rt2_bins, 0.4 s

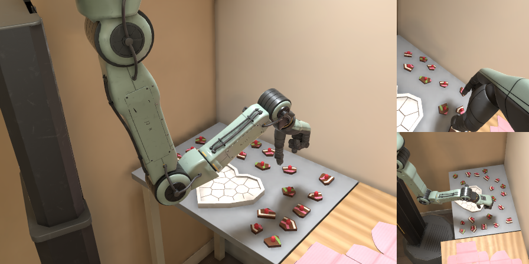R 575 60 978, 1 0 -100, 93 36 1, 39, tips 20 16 149, 20 95 150, 8 52 89, -13 49 80. Camera -115 -803 1719, 35 78 -52, 90 -43 -4

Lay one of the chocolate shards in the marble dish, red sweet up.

0 73 149 95 127 128 166 174 128 126 127 128 128 128 128 128 128 128 128 128
